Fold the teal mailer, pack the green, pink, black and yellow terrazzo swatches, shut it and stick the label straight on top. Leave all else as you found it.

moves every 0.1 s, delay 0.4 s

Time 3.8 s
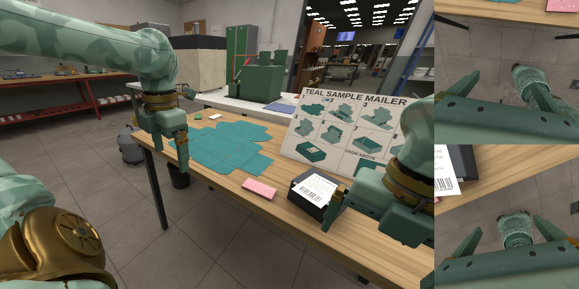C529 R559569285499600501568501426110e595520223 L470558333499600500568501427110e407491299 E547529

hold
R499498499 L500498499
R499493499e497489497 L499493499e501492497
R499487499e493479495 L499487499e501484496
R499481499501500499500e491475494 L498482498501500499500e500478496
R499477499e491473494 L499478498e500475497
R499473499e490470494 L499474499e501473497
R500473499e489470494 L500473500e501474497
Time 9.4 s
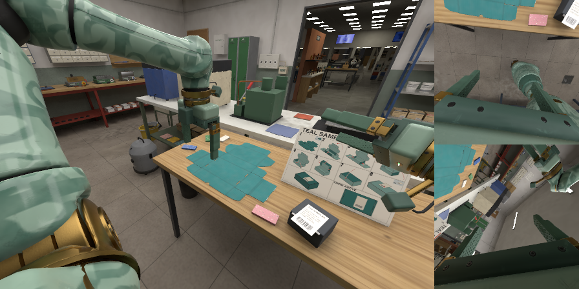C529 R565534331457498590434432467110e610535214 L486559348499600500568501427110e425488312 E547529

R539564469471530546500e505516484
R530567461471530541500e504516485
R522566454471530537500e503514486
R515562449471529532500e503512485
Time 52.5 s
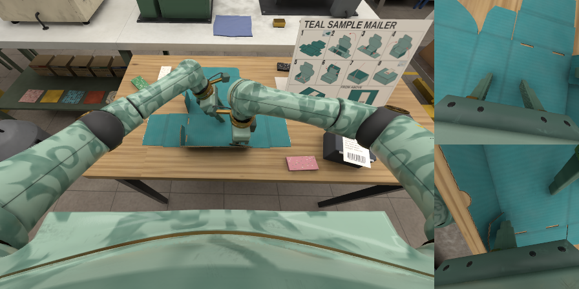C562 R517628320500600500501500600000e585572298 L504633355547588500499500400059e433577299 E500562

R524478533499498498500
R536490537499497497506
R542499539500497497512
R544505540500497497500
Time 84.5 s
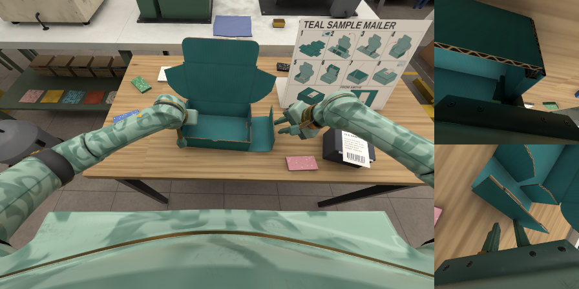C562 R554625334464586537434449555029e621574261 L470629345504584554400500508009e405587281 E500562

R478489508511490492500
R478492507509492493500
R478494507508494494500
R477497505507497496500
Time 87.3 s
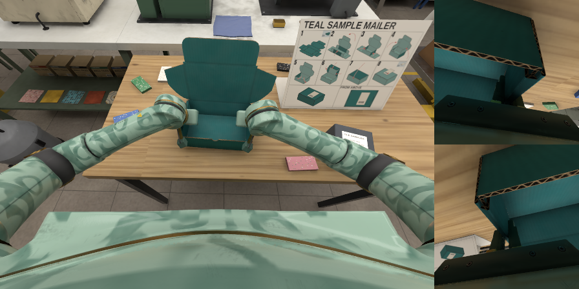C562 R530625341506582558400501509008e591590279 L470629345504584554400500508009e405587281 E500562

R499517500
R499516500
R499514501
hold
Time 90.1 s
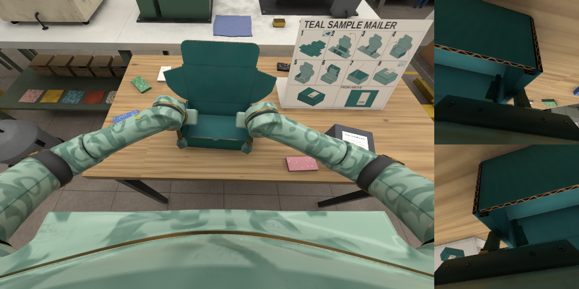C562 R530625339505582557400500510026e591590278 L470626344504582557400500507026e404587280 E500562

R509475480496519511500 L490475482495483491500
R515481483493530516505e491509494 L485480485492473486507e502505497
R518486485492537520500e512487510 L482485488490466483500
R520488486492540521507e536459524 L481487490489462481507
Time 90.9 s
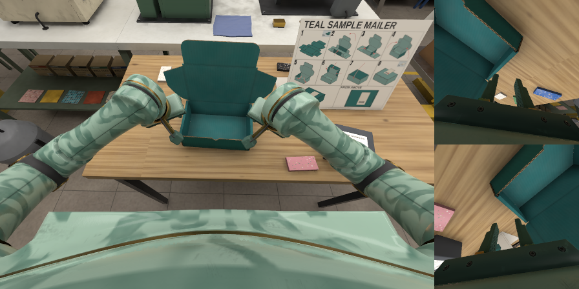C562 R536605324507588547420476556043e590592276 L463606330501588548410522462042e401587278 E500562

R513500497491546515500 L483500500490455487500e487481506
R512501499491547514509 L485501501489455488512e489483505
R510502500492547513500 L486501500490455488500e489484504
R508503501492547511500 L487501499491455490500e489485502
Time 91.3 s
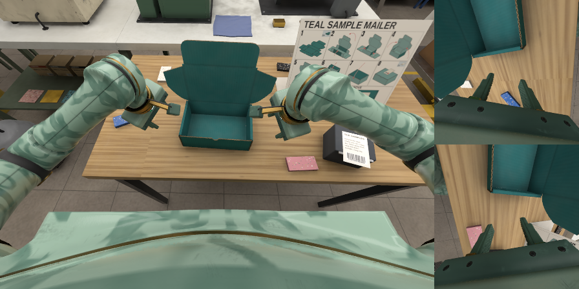C562 R543602320505593535472467590057e606573283 L455602327502593536450532420054e395581279 E500562

R506504503492547509500 L490502497492454492500e492485503
R503504506492547507500 L494503495493454494500e493485504
R502505507492547506500 L497503493493455495500e495486505
R501504507492544505500 L498503492493455496503e496487504
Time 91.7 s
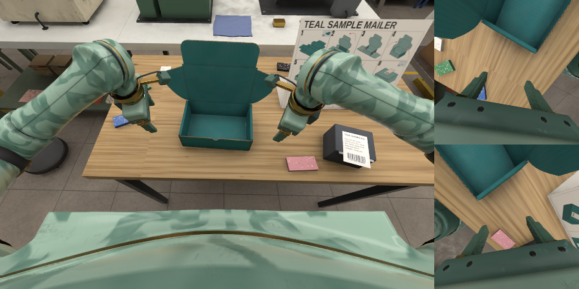C562 R549602319504598519552482583081e611566283 L448603327500598521527520406080e390574281 E500562

R500503505494534503500 L498503492493455497500e496488503
R500502503496523502500 L499503492494458497500e496490502
R500501502499512501500 L499502494495468498500e496493501
R500500500 L500501496497479498500
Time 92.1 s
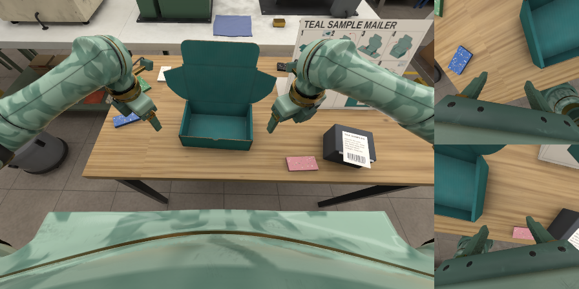C562 R550604321502600507593495538081e611561285 L445604325499599511577508437080e387567282 E500562

L500500498498489499500
hold
R500500500
hold
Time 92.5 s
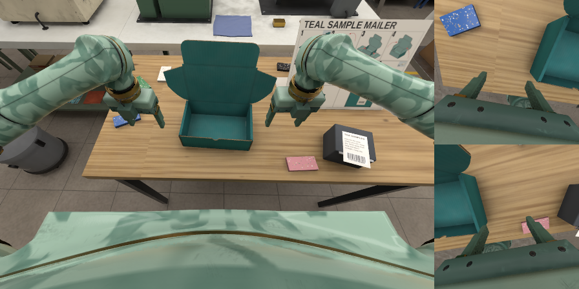C562 R550605323500600500600500500081e611560286 L445605322499600501600501495083e385563283 E500562

L500500499
hold
B500500496
B500500484
B500500467
B500500452
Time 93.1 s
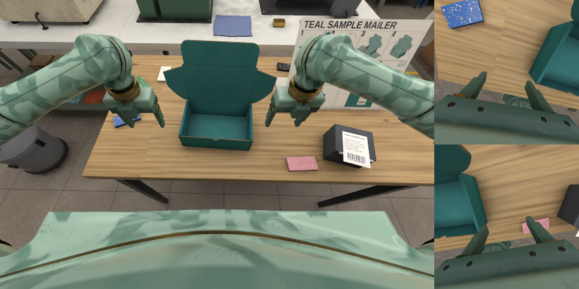C562 R550605323500600500600500501081e611560286 L445606322500600499600500501083e385562283 E500562

B500500443
B500500441
B500500446
B500500459
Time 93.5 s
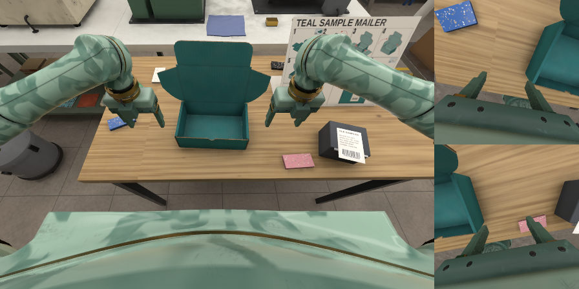C562 R550605323500600500600500501081e611560286 L445606322500600499600500501083e385562283 E500562

B500500476
hold
hold
hold
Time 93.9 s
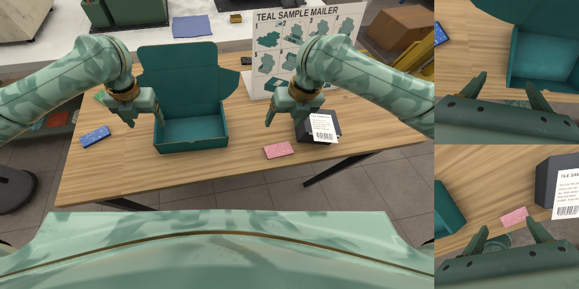C562 R550605323500600500600500501081e610560286 L445606322500600499600500501083e385562283 E500562

hold
R500500499500495500500 L497491502501498500500
R499501499500489500500 L492480504502496500500
R499503498500482500500 L486466508504493501500
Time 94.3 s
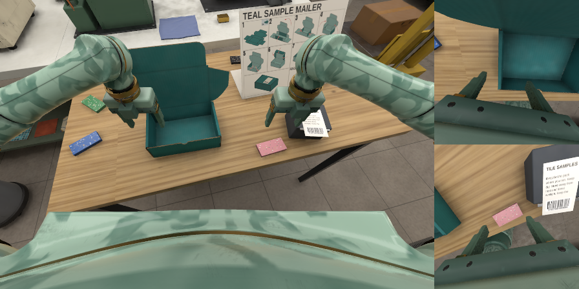C562 R550605323500600500600500501081e611560286 L445606322500600499600500501083e385562283 E500562

R499505497500475500500 L482454511506490501500
R499505497500470500500 L480447512506489501500
R499506496500468500500 L479445513506489502500e492466500
R499506496500467500500e497514495 L478444514507488502500e494467499
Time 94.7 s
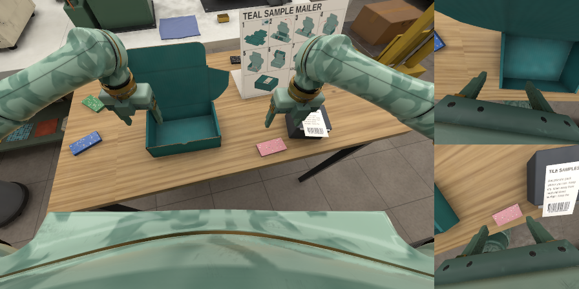C562 R550606323500600500600500509081e610560286 L443602323500600501600500504083e383559283 E500562

R498507496501467500500 L477446514507488501500e494467497
R497509495501467500500 L473454516506488501500e494474495
R498509495500467500500 L466464520506488502500
R498509496500468500500 L458480526506488503500
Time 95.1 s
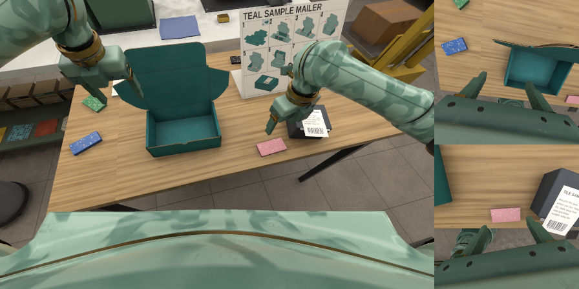C562 R549608322500600500590500544081e610564285 L436583328498600509598501518083e379545283 E500562

R498508496501468500500 L451492531506488504500
R498507496501467500500 L448499533506488504500
R498506496500468500500 L447500534506488504500
R499505497500469500500e495511495 L447501534507488504500e504513505
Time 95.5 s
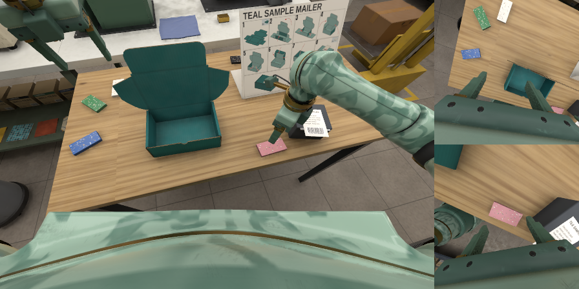C562 R549611320500600500557500582081e608570283 L424561335493598518593500536083e376533281 E500562

R500505498501472500500e495511494 L449503533507488505500e506514507
R499504498501479500500e497508495 L455513528506489505500e506515507
R499502498500486500500e498505498 L464524523505489504500
R500500499500493500500 L474539516505490504500
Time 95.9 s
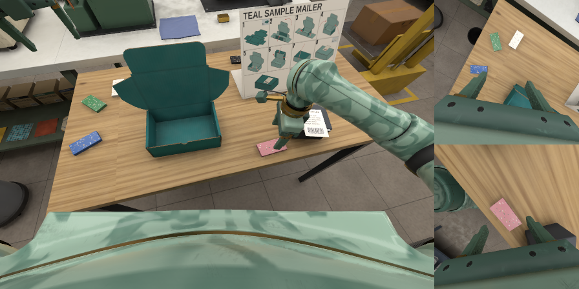C562 R548614318500600500511500599081e607574281 L403557348485596524585501552083e375534280 E500562

R500500499 L483552511504492505500
L488558508504492505500
L490560507504492504500
L490560507504492504500
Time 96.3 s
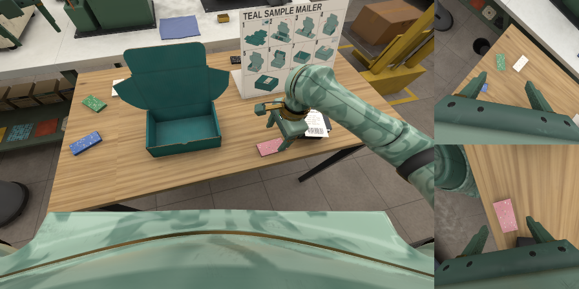C562 R547617317500600500473500596081e605578279 L381563362474593528573500568083e378541283 E500562

L490560507504492504500
L490559507503493504500
L491555506503493504500
L494542504503495503500
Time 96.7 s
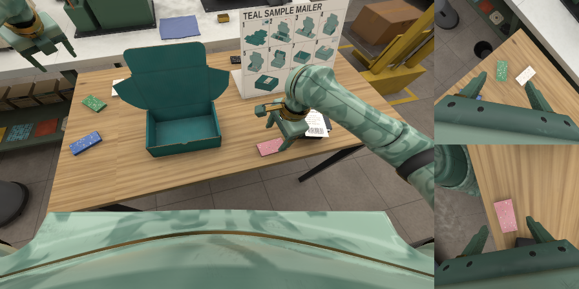C562 R547617317500600500471500596081e605578279 L374586366465589528564501577083e379551281 E500562

L497528502502497502500
L498514501
hold
hold
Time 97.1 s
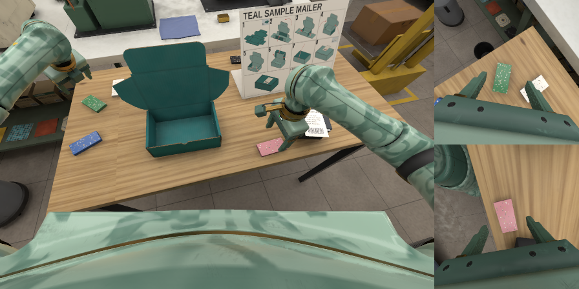C562 R547617317500600500471500596081e605578279 L370608369458587527556501583083e384561283 E500562

L501500499
hold
hold
L501499499
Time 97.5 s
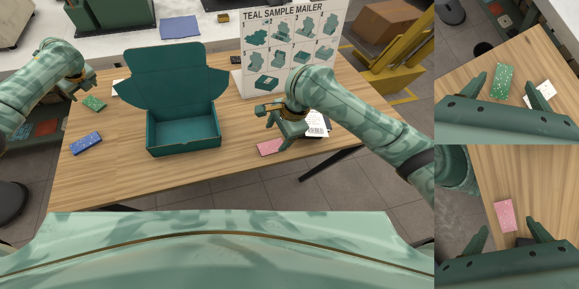C562 R547617317500600500471500596081e605578279 L368618370455585527552500585083e386564284 E500562

L502499499
R501499499
L501500500
hold
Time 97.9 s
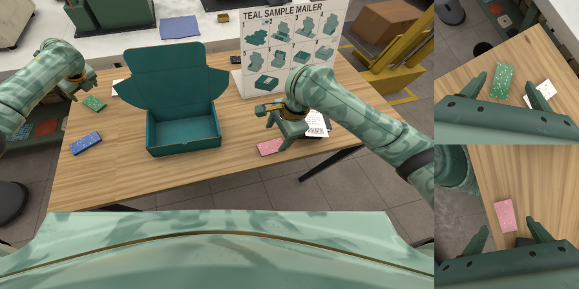C562 R547617317500600500471500596081e605578279 L369618370455585528552500585083e386564283 E500562

hold
R501506499500500500497 L499505499500500500496
R502514499500500500491 L498511498500500500489
R504523498 L497519497
R505529498500500500497 L496525497500500500497
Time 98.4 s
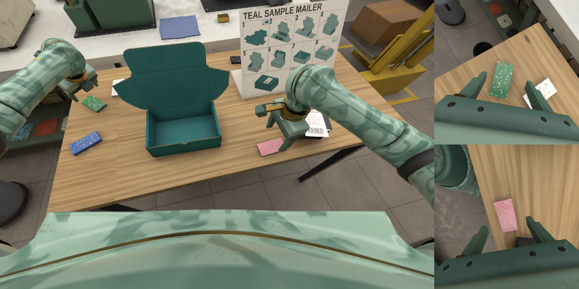C562 R548617317500600500471500596081e606578279 L369618370455585528552500585083e386564283 E500562

R504529499 L497525498
R502524499 L499520499
R501516499e495511490 L499513499
R500509499 L500508499
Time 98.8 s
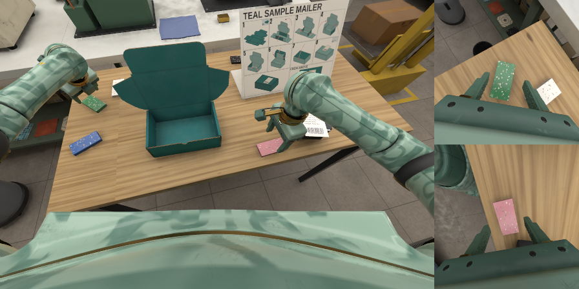C562 R549622317500600500471500596072e605581276 L368623370455585528552500585072e387566283 E500562

R500504499
hold
hold
R500499500501500500474 L500499500500500500474
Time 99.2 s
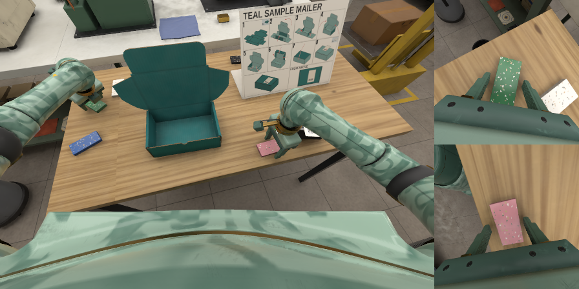C562 R550633316500600499471501596069e603587270 L367632369455585527552500585069e389569283 E500562

hold
hold
hold
hold
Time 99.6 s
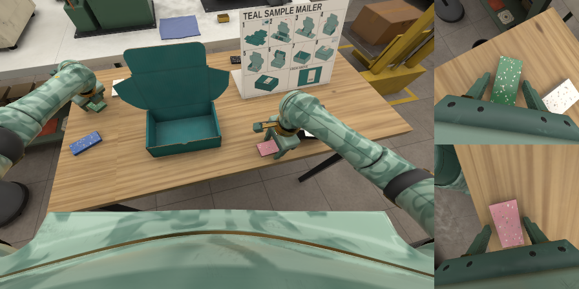C562 R550634316500600499471501596069e603588269 L367633369455585528552500585069e389569284 E500562

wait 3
R500495500 L500495499
R501487500 L500488499
R501475499 L500476500e491489498
R500465499499502500500 L500465499e488485497
R500464500499507500500 L500455499500501500500e487484496
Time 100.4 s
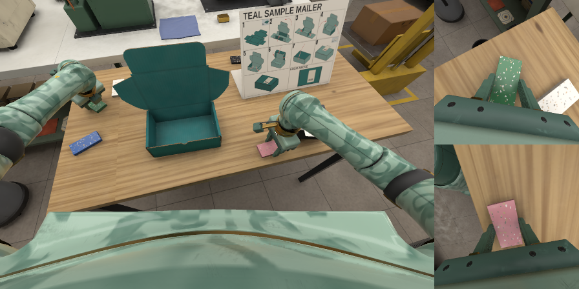C562 R550634316500600500471500596049e603588269 L367633369455585528552500585049e389569284 E500562

R501469501499514500500 L500449499500502500500e488483498
R500478501499524500500 L501445499500503499500e488480498
R500485502499531500500 L501442500499504499500
R500490503500535500500 L500439500499505499500
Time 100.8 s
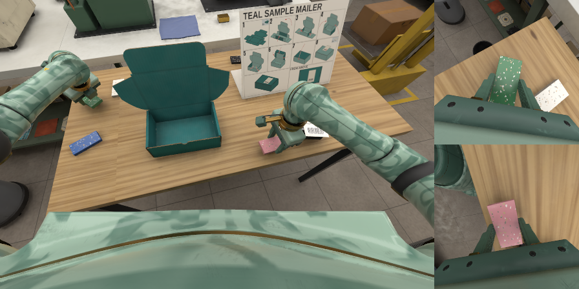C562 R550624316500600500472500596049e606583273 L367624369455585528552500585049e386565282 E500562

R501491504500536500500e503489506 L500439499499506499500
R501489504499536500500e503488507 L500438499499506499500
R501487504499536500500e503485508 L500438499499506499500
R501486504500536500500e503484508 L501439499500506499500
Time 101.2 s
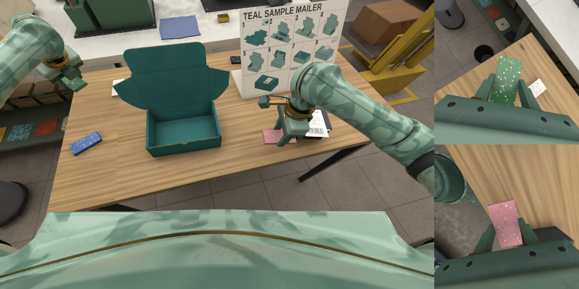C562 R550615317500600500499500600049e608574279 L367604369456585529555500583049e381557281 E500562

R500487504500537500500e503485507 L503442498500506499500
R500489503499537500500e502486506 L512452492499507500500
R501490503499536500500 L524465486498508500500
R501491503500535500500 L537481478498510499500
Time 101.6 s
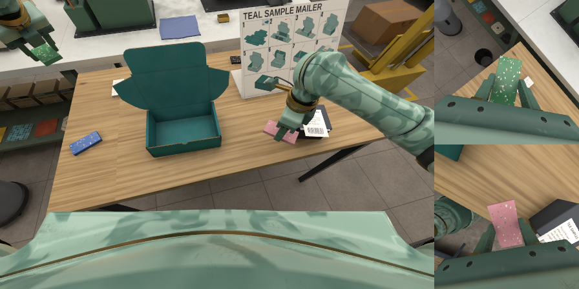C562 R550610319500600500556500583049e610569282 L367575369461586532563500578049e379547283 E500562

R501492503500532500500 L546492472498511499500
R500494502500525500500 L551498468497511499500
R500495501500517500500 L553500468497512498500
R500497500500508500500 L553501468497512498500
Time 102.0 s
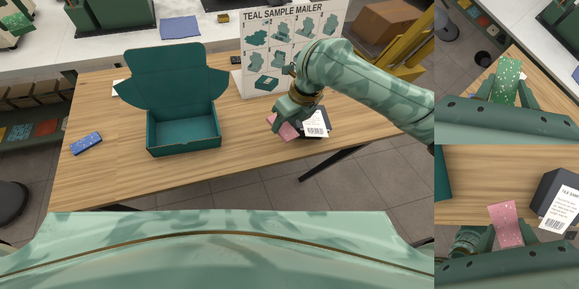C562 R550606321500600499589500546049e611562285 L371556367464587535570500572049e379540284 E500562

L553500467496512498500
L553500467496512498500
L554500467497512498500
L554501467497512498500e508489510
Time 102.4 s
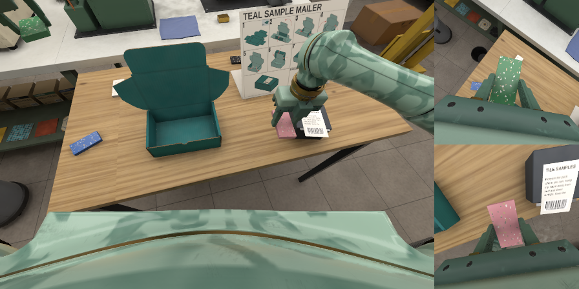C562 R550603322500600500600500503049e611558287 L394553353472588538582501558049e374537278 E500562

L554501467497511498500e509487512
L552502468497511498500e513483514
L549504470497512499500
L539516475497511499500
